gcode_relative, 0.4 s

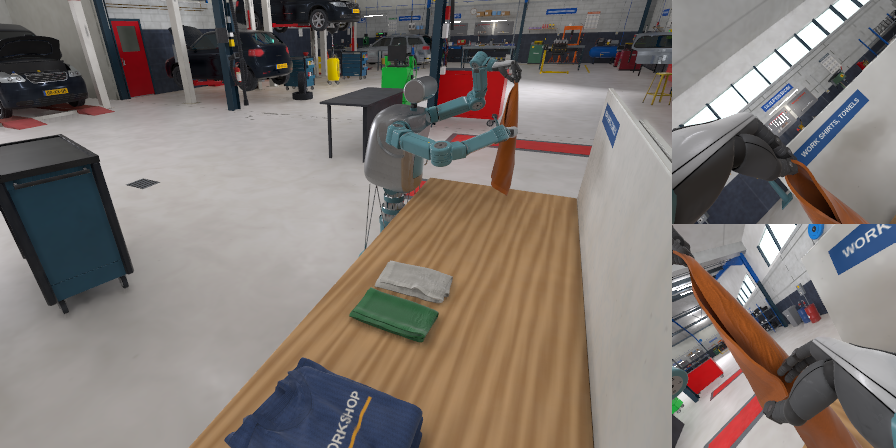R 547 5 1161, -48 84 -26, 87 50 0, 41, tips 15 19 124, 21 75 125, 4 75 125. L 564 73 1396, 62 -16 -77, -74 20 -64, 0, tips 16 -41 125, 22 -49 125, 8 -50 125. Base. Camera 707 -2044 1623, -43 78 -45, 88 47 -3

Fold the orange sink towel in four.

T1 G91 G1 X-9.6 Y14.6 Z-5.8 A0.0 B0.0 C0.0 S41.4
